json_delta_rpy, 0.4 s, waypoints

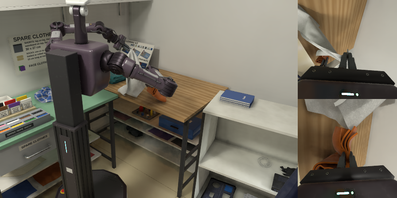R 585 -221 945, 77 0 -64, 64 0 77, 10. L 636 30 1170, 58 -52 -62, 68 -11 73, 4. Base. Camera -1026 -919 1661, 82 38 -43, 43 -90 2

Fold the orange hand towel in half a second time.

{"right": {"position": {"x": -24.8, "y": 28.5, "z": -31.6}, "rotation": {"roll": 0.4, "pitch": -4.7, "yaw": 0.0}, "grip": 0.05}, "left": {"position": {"x": -13.9, "y": 26.9, "z": -30.6}, "rotation": {"roll": -0.5, "pitch": -1.7, "yaw": 0.2}, "grip": 0.02}, "base": {"forward": 0.3, "left": 0.2, "turn_left": 0.0}}
